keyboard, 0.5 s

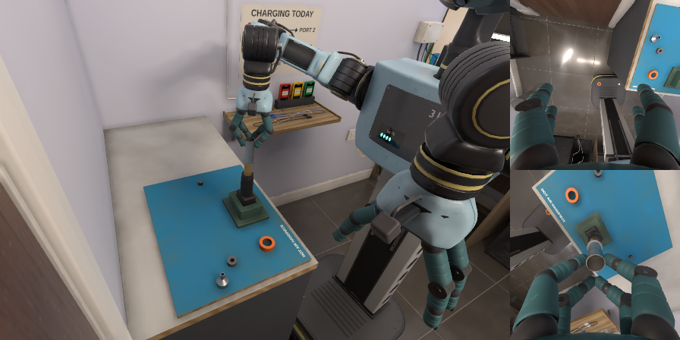R 15 340 591, -2 100 0, -100 -2 6, 18, tips 19 -16 130, 19 18 131, -19 5 130, -19 -5 130. L 191 283 202, 0 100 0, -56 0 83, 112, tips 19 66 131, 19 -66 131, -19 -66 131, -19 66 131. Base. Camera 586, 4 59 80, 100 -7 0

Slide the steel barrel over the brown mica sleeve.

R> f30 w1 x15
